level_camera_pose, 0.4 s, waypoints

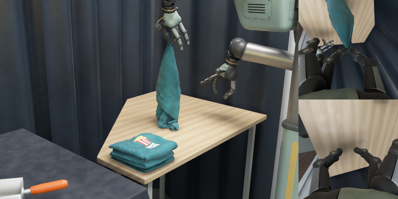R 341 471 1676, -24 97 10, -70 -24 67, 29, tips 0 -24 145, 23 103 129, 0 22 146, -23 102 129. L 93 212 1614, 8 87 48, -76 -26 59, 0, tips 0 11 146, 23 -78 145, 0 -6 148, -23 -77 146. Base. Camera 1353, 0 29 96, 100 -1 0
R585618669476597510430476567029t500500500i500500500m500500500r500500500 L523553654508587548424474559000t500500500i500500500m500500500r500500500 B500500500

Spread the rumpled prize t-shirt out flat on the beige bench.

R585618669476597510430476567028r500499500 L523552653508587548426473561000t500485493i500499500m500524487
